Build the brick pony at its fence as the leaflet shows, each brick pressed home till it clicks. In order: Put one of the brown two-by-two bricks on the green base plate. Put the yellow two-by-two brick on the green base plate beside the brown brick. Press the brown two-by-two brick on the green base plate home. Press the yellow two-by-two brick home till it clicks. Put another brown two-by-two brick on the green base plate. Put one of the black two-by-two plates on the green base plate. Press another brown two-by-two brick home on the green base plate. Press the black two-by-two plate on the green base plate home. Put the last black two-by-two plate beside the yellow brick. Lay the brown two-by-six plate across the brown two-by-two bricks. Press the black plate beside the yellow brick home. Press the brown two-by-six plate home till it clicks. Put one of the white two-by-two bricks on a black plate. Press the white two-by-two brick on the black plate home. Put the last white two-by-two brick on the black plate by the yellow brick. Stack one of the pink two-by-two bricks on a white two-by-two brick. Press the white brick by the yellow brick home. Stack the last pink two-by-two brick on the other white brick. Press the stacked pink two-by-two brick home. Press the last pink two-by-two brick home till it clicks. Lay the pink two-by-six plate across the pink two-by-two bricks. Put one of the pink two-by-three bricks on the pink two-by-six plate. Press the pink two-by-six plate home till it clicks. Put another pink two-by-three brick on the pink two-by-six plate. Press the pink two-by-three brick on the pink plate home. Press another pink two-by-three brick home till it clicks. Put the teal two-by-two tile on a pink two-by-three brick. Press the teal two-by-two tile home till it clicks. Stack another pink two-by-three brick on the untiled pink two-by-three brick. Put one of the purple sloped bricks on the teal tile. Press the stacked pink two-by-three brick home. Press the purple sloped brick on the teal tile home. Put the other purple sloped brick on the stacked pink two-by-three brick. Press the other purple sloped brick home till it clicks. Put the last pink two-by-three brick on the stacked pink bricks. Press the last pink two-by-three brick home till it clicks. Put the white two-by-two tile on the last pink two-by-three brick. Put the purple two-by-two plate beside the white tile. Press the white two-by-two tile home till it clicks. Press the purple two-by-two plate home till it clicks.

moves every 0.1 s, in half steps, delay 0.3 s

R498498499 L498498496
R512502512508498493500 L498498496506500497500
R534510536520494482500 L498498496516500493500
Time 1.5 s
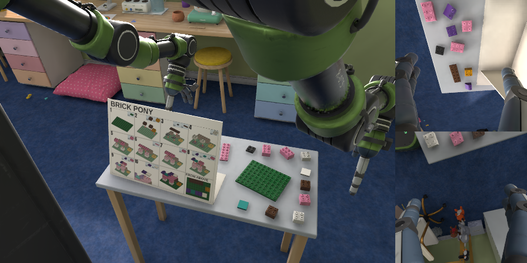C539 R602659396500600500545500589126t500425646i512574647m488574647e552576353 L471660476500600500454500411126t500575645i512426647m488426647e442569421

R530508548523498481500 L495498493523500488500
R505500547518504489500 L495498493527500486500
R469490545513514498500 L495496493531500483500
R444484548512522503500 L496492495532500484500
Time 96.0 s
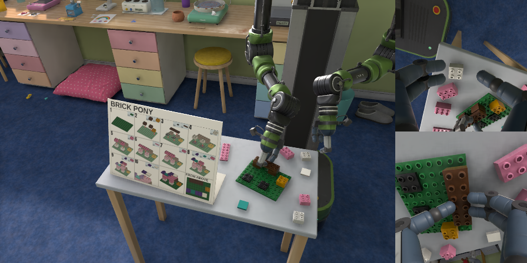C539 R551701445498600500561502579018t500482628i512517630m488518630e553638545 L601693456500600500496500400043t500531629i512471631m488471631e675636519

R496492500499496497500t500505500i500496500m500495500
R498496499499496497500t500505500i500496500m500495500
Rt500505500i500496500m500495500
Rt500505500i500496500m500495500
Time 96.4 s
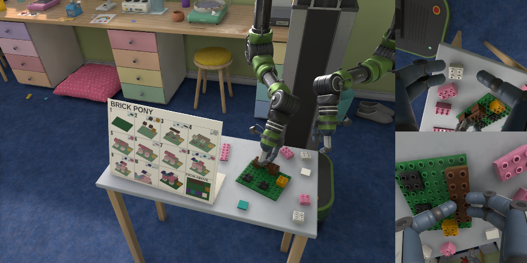C539 R551700445499600500560501580012t500485629i512514630m488514630e553638545 L601693456500600500496500400043t500531629i512471631m488471631e675636519

Rt500505500i500496500m500495500
R499500502t500504500i500496500m500495500
Ri500496500
Ri500500501m500500499
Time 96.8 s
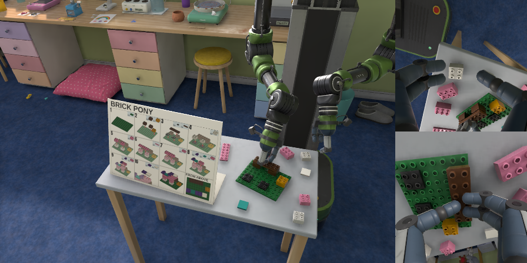C539 R551699445500600500559501581000t500492629i512510630m488508631e553638545 L601693456500600500496500400043t500531629i512471631m488471631e675636519

R501502503t500503498i500499499m500498499
R501504503t500505497i500497498m500496498
R501512503t500506496i500496498m500495498
R501518503t500504498i500498499m500497499
R500524504t500501500i500500501m500499500
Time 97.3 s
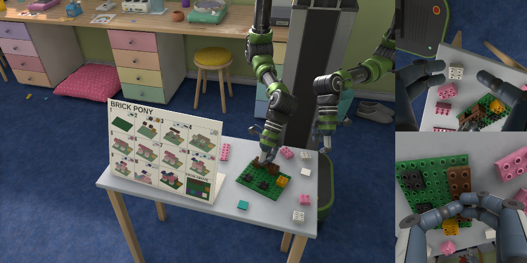C539 R551700445500600499559501581000t500495629i512507630m488505630e553638545 L601693456500600500496500400043t500531629i512471631m488471631e675636519

R500530507
R499538509t500502499i500499500m500498500
R498540511t500504498i500497499m500496499
R498538511m500497500
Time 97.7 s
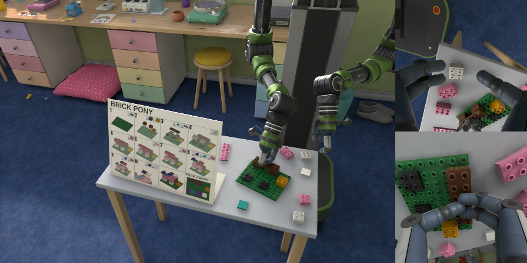C539 R551701445500600499559501581000t500497628i512505629m488504629e553638545 L601693456500600500496500400043t500531629i512471631m488471631e675636519

hold
Ri500499503
hold
Rt500503500
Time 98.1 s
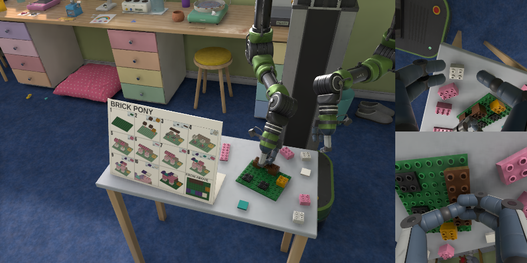C539 R551703445500600498559502581000t500498626i512504626m488502626e553638545 L601693457500600500496500400043t500531629i512471631m488471631e675636519

hold
R497520505
R497494501
R497476498 L490498501
R497468498 L473496507
R485466505500504500500t500501498i500501500m500500501 L457498514
R464472523500510500500t500489501i500510502m500510502 L448508521
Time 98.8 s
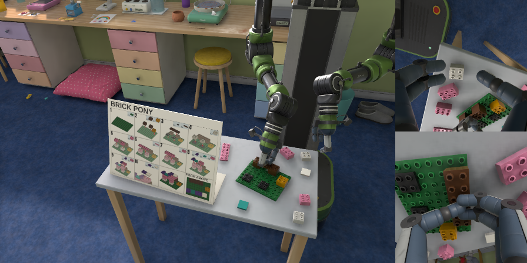C539 R551702445500600499559501581000t500497627i512503627m488502627e553638545 L601693457500600500496500400043t500531629i512471631m488471631e675636519

R437476537500520500500t500478501i500521501m500518501 L455520518
R412480551500526500500t500476502i500520501m500521501 L471530511
R398480556500532500500t500482501i500516500m500518500 L485530505
R391478559500534500500t500491500
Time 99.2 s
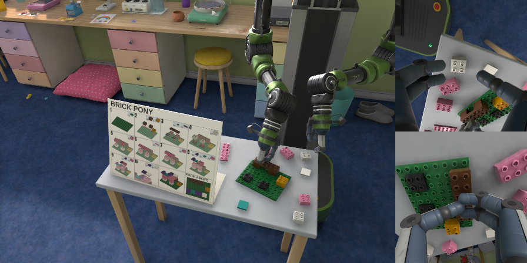C539 R549698446500600499561500579000t500495628i512507629m488505630e553638546 L595693458500600500496500400043t500531629i512471631m488471631e672637516

R390476561499534502500m500506500
R390476561501534503500
R390478561501534503500
R390478561502534501500
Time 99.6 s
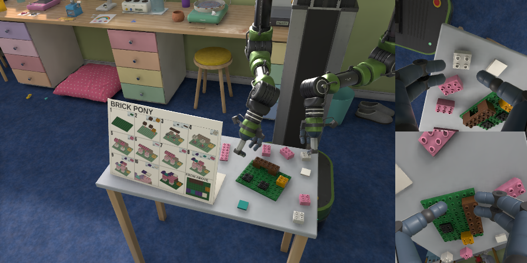C539 R533694454501600499573500568040t500471630i512528631m488527631e555637552 L591698459500600500496500400043t500531629i512471631m488471631e669637515

R396480560502532501500
R406480554502528501500
R421484544501524503500
R438486535501518503500
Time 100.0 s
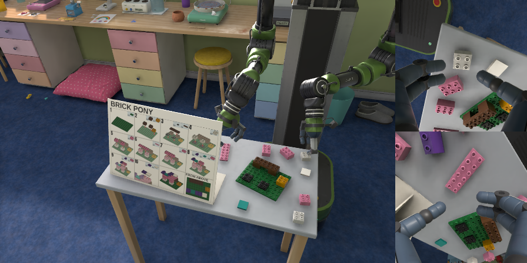C539 R514690464500600499585500552042t500470630i512529631m488529631e559637555 L591698459500600500496500400043t500531629i512471631m488471631e669637515

R458490524501514503500
R476494514
hold
hold
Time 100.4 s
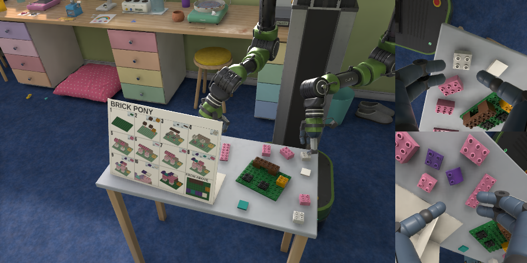C539 R500688472500600499592500539043t500470630i512529631m488529631e561637553 L591698459500600500496500400043t500531629i512471631m488471631e669637515

hold
hold
R492502498500512500500 L502510501500502500500
R482506492500526500500 L503522499
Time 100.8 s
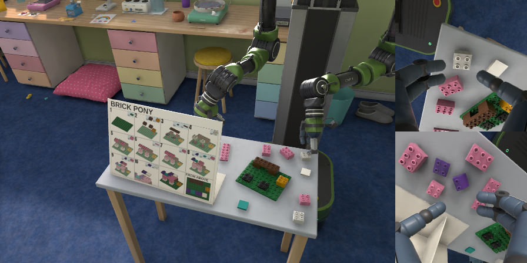C539 R496687474500600500593500536043t500470630i512529631m488529631e561637552 L591698459500600500496500400043t500531629i512471631m488471631e669637515

R468510484500544500500 L503534499
R459514479500556500500 L501540498500502500500
R451516476500566500500 L503538499
R450518475500570500500 L502534501t500496500i500504500m500504500
R453522477499566502500 L502528501t500495500i500505500m500505500
